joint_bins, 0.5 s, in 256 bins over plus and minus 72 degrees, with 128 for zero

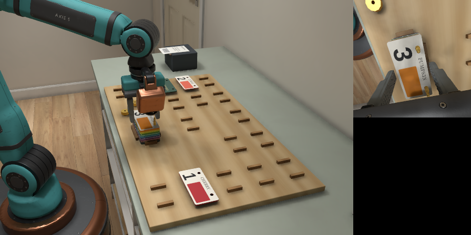R joints 6 -16 122 0 74 61, 478 -42 73, 0 0 -100, 92 40 0, 62. Camera 665 -916 565, -9 87 -49, 99 11 0

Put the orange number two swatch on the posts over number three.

121 128 123 128 133 135 144
